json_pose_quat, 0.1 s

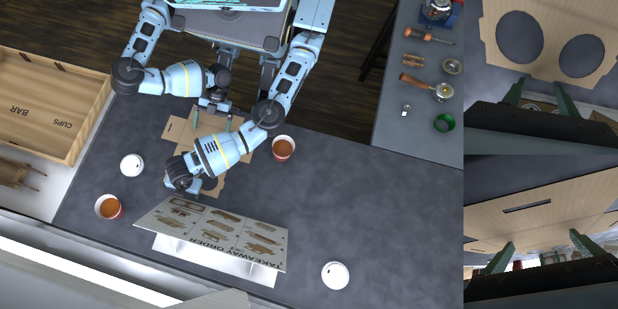R 402 -8 21, 68 0 -73, 0 100 0, 110. L 651 -9 16, 8 0 -100, -3 100 0, 60. Base. Camera 877 267 1198, -32 -14 -94, -30 95 -4
{"right": {"position": [0.402, -0.008, 0.021], "rotation": [0.368, 0.000, 0.930, -0.001], "gripper": 0.110}, "left": {"position": [0.651, -0.009, 0.016], "rotation": [0.042, -0.014, 0.999, -0.002], "gripper": 0.060}, "base": [0.000, 0.000, 0.000]}

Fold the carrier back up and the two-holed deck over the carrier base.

{"right": {"position": [0.402, -0.008, 0.011], "rotation": [0.368, 0.000, 0.930, 0.000]}, "left": {"position": [0.647, -0.008, 0.010], "rotation": [0.042, -0.018, 0.999, -0.002]}}
